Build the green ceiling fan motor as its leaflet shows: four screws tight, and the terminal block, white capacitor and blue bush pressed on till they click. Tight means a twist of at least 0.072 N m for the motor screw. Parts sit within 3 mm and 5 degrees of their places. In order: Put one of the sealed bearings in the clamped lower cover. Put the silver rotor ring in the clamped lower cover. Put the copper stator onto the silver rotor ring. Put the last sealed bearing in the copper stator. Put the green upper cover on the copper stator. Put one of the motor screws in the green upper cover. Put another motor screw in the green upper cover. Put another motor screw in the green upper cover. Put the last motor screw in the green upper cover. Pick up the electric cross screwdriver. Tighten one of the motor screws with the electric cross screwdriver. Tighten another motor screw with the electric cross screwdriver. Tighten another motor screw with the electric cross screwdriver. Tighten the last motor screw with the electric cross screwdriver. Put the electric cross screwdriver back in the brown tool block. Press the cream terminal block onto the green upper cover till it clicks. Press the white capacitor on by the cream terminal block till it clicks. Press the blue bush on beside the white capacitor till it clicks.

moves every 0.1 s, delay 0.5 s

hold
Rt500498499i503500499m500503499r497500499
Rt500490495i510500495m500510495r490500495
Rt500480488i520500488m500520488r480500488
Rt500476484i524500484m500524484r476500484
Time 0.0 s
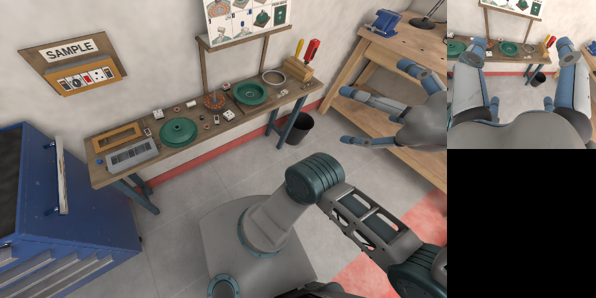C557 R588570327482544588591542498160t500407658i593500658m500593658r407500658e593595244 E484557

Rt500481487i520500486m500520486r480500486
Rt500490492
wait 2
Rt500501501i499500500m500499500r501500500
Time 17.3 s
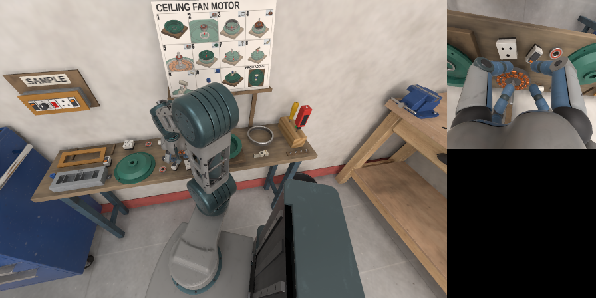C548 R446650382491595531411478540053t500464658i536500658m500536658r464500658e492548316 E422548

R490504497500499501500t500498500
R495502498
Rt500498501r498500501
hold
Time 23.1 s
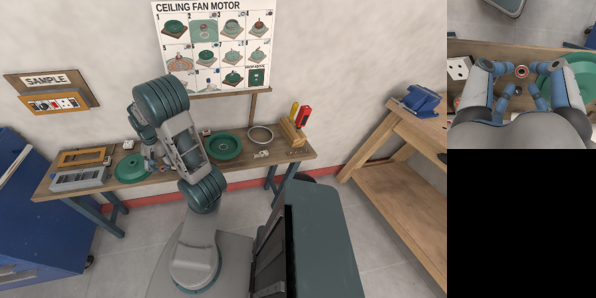C548 R426665377500600501413499549047t500467658i533500657m500533658r467500657e465554337 E422548

hold
R500500500
hold
R500501500
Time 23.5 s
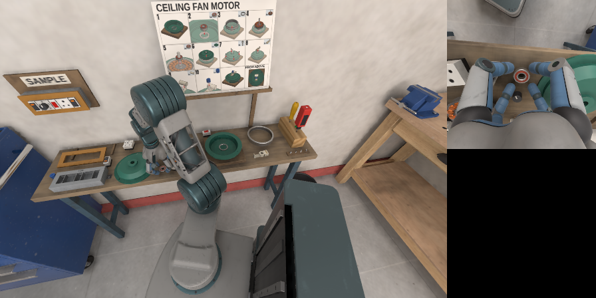C548 R426670377500600501413499549047t500467658i533500657m500533658r467500657e463555339 E422548

R500502500
R500502500
R500502500
R500502500
R500500500
hold
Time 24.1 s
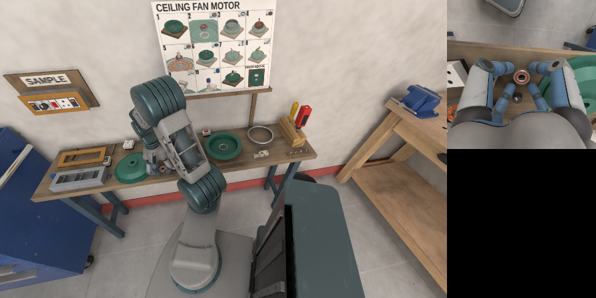C548 R426671377499600501413499549047t500467658i533500657m500533658r467500657e463555339 E422548

hold
hold
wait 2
Rt500501500i499500500m500499500r501500500
Rt500512500i489500500m500488500r511500500
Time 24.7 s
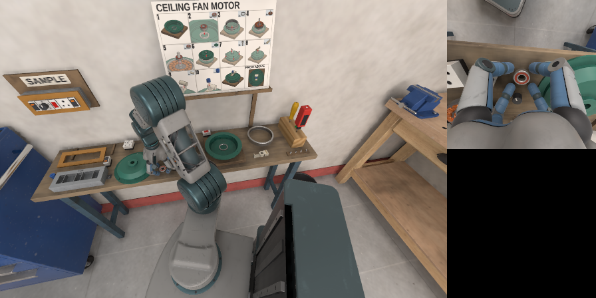C548 R426671377499600501413499549047t500467657i533500657m500533658r467500657e463556340 E422548

hold
Rt500512500i488500500m500487500r512500500
Rt500501500i499500500m500500499r505500500
Rt500506496i492500496m500490495r507500496
Rt500514493i481500490m500479489r518500490
Rt500520489i470500483m500469482r528500483
Rt500520489i470500483m500469482r528500483
Rr528500484
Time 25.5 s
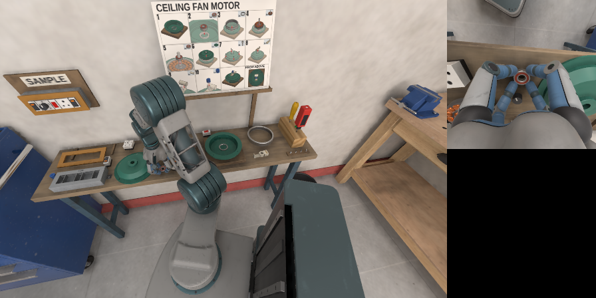C548 R426671377500600501413499549031t500476659i525500658m500526659r475500658e463556340 E422548

Rt500519490r527500485
Rt500512494i480500488m500479488r519500489
Ri479500488r520500489
Rt500513494i478500487m500478487r520500488
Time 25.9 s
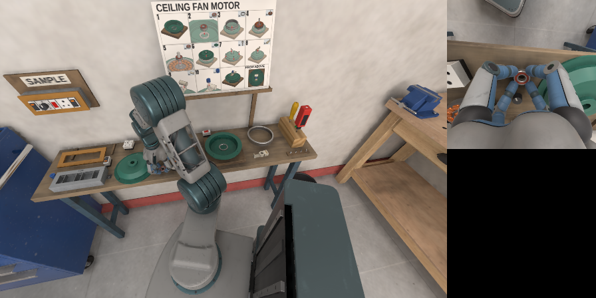C548 R426671377499600501413499549028t500477657i524500657m500524657r477500657e463556340 E422548

R500504500
R500502500
R500499500
R500496500
R500494500
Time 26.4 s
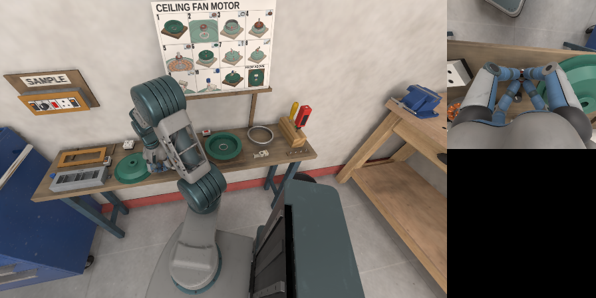C548 R426670377499600501413499549015t500483654i518500655m500517654r483500654e463555340 E422548

R500493500
R500494500
R500496500
hold
Rt500509496i486500492m500484491r514500493
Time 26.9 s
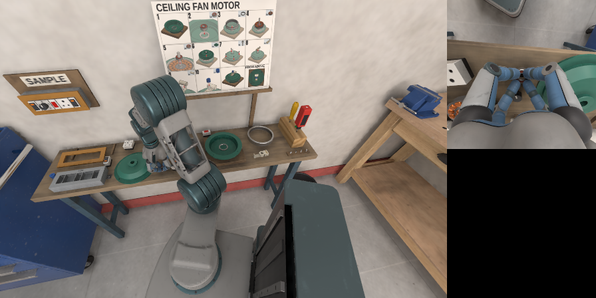C548 R426669377499600501413499549015t500483655i518500655m500517654r483500654e463555339 E422548

hold
Rt500492504i508500505m500508504r491500505
Rt500500501i497500500m500496499r502500500
Rt500494503i508500504m500507504r492500504
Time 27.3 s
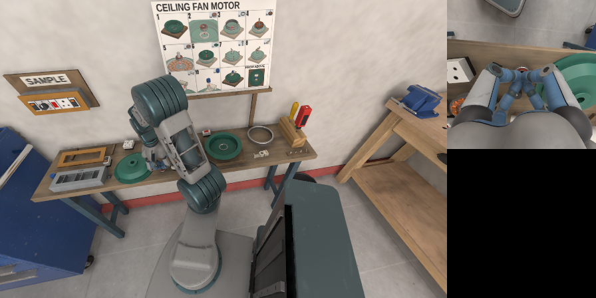C548 R426667377499600501413499549002t500489652i509500651m500510651r490500650e464554338 E422548

Rt500497501i504500502m500503502r496500502
R500500500499500500500t500492502i510500503m500509503r491500503
Rt500488502i513500503m500513503r487500503
R500500500499500499500t500487501i515500502m500514502r486500502
Rt500491501m500511501
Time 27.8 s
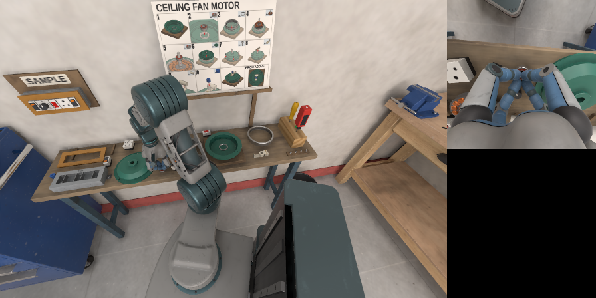C548 R426667377499600501413499549007t500486654i511500653m500512653r488500653e464554338 E422548

Rm500506500
hold
hold
R500504500
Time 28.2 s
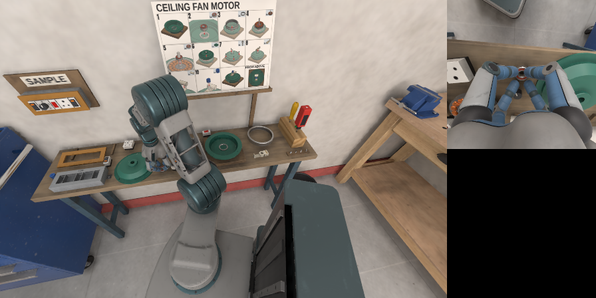C548 R426667377500600500413500549028t500476657i523500657m500523657r477500656e464554338 E422548

R500509499
R499510499
R499509499
R500506500
R501504500
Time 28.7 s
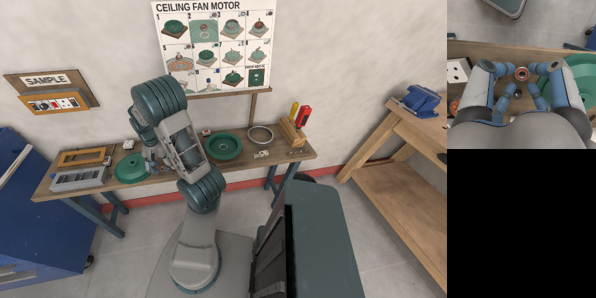C548 R426667377500600500413500549042t500469658i531500657m500531657r470500657e464555338 E422548

hold
hold
Rt500505500i496500500m500495500r504500500
hold
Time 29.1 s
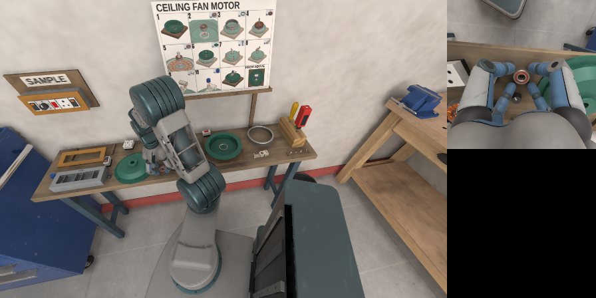C548 R425671377500600500413500549043t500469658i531500657m500531657r470500657e462556340 E422548

Rt500505500i496500500
Rt500505500i496500500m500495500r504500500
Rt500505500i496500500r504500500
Rt500503500i496500500m500500501
Ri499500500m500498499r501500500
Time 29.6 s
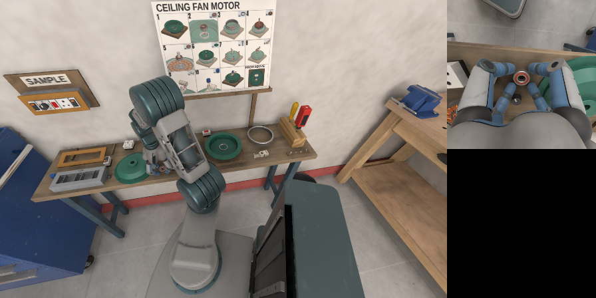C548 R426671377500600500413500549042t500470658i531500657m500531657r470500657e462556340 E422548

Rt500504498i495500498m500493497r505500498
Rt500507497i491500496m500489496r509500496
hold
Rm500490496
hold
R500499500
R500495500
R500493500
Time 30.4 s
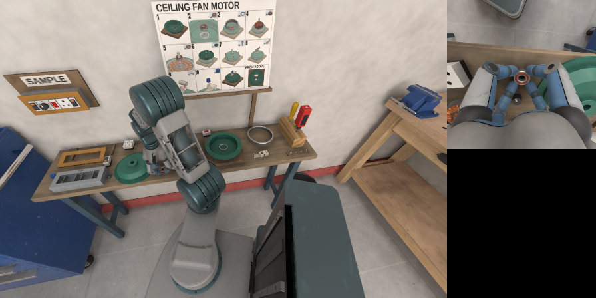C548 R426671377500600500413500549030t500476658i525500657m500526657r475500657e462556340 E422548

R500493500
R500496500
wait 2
R501488500
R505477502501500500500
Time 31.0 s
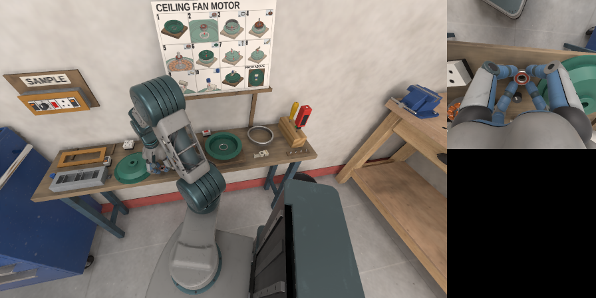C548 R426670377500600500413500549030t500476658i525500657m500526657r475500657e463555339 E422548

R518472507505500501500
R534476513509500502500
R545482517511500502500
R549488519512500502500
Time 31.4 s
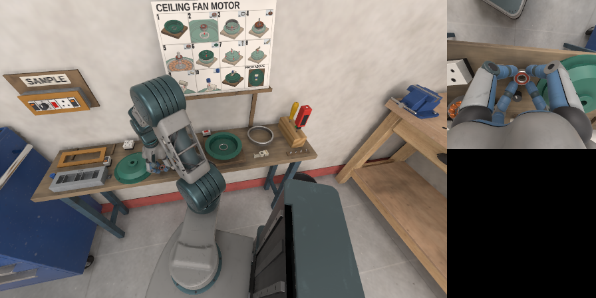C548 R426669377500600500413500549030t500476658i525500657m500526657r475500657e463555339 E422548

R550491520511500501500
R551492520510500501500
R551493521507500501500
R551494521504500500500
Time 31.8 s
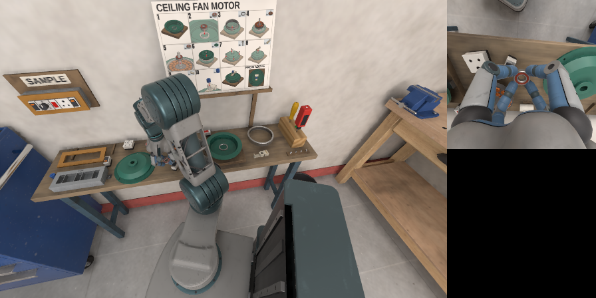C548 R435658381498600509413494549030t500477658i525500657m500526657r475500657e473551332 E422548

R551495522
R551496522498501499500
R552497521495500499500e518505516
R551499522493500499500
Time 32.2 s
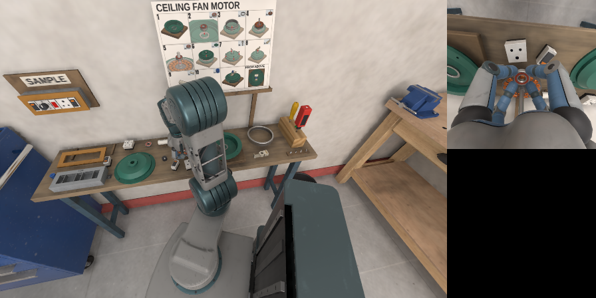C548 R456654389496597523413485547030t500476658i525500657m500526657r475500657e487549324 E422548

R550501522492500499500
R545504520492501498500
R533512514493501498500
R519519508495500499500
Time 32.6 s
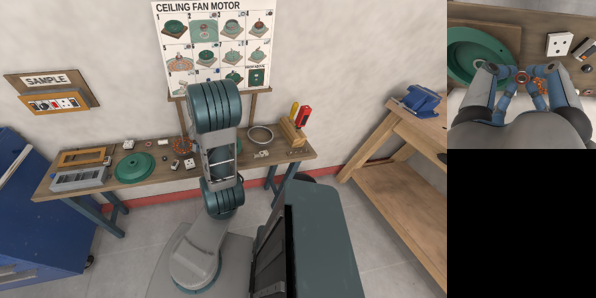C548 R478652399496597523413485548030t500476658i525500657m500526657r475500657e495549325 E422548

R507518504497500499500
R502512501498500499500
R500505500
hold
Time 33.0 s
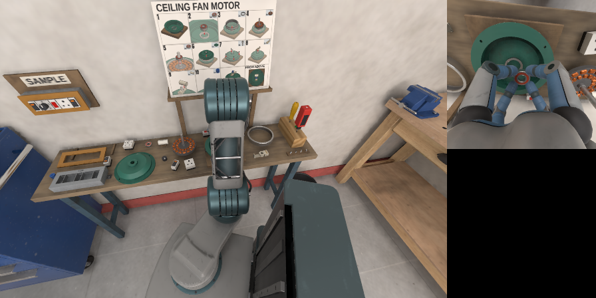C548 R497654407498599512413492549030t500476658i525500657m500526657r475500657e502553335 E422548

R499500500
hold
hold
hold
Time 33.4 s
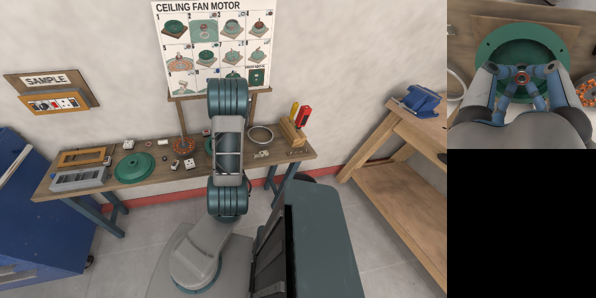C548 R501660408499600507413496549030t500476658i525500657m500526657r475500657e503556343 E422548

R500501500
R500503500
R500505500
R500505500
R500504500
R500504500
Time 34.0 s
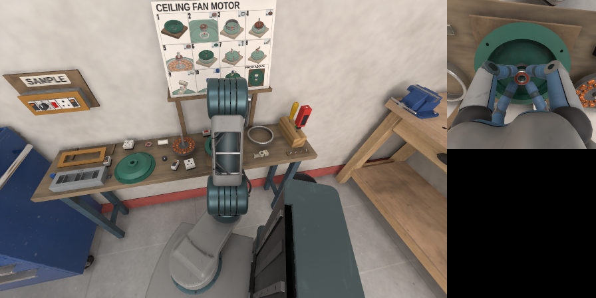C548 R501660408499600507413496549030t500477658i525500657m500526657r475500657e502556343 E422548

R500504500
R500504500
R500504500
R499504500
